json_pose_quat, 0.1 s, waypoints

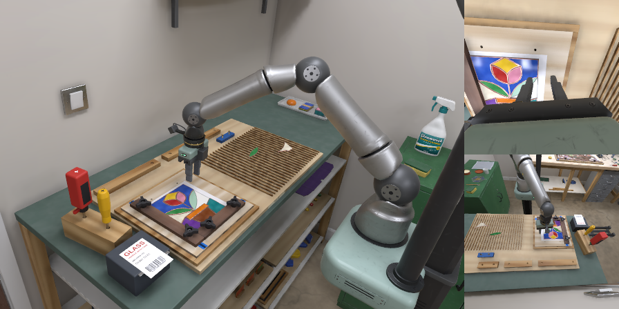R 619 182 90, 0 -1 -100, 15 -99 1, 36. Base. Camera -20 928 762, 47 -72 -51, -80 -59 8
{"arm": {"position": [0.619, 0.182, 0.090], "rotation": [0.003, 0.997, 0.077, 0.002], "gripper": 0.036}, "base": [0.000, 0.000, 0.000]}

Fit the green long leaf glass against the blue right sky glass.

{"arm": {"position": [0.616, 0.091, 0.092], "rotation": [0.002, 0.964, 0.266, -0.002]}}
